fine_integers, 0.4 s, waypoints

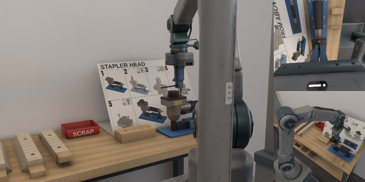R 467 -192 186, -1 -1 -100, -100 -5 1, 3. Camera -392 457 355, 87 -47 -18, -48 -88 -3
46737,-19220,18552,22691,-21546,-76,346

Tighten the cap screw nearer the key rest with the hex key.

46336,-19403,18394,27356,-15318,-43,34
